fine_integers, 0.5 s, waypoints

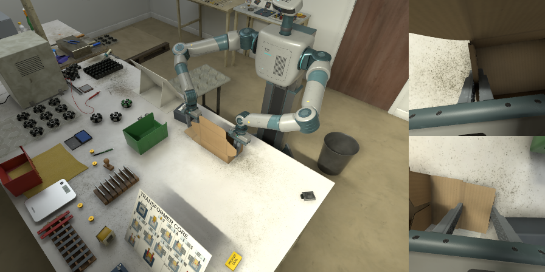R 563 -277 808, 0 5 -100, -3 -100 -5, 72. L 572 71 809, 18 0 -98, -3 -100 -1, 9. Base. Camera 1481 620 2015, -53 -47 -71, -65 76 -1
56305,-27683,80790,-30933,431,-1,7221,57199,7053,80923,-31234,489,-2910,893,0,0,0

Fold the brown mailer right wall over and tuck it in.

56368,-23615,85276,-30754,333,84,5670,57110,6878,80559,-31292,408,-2757,0,1,-3,-6
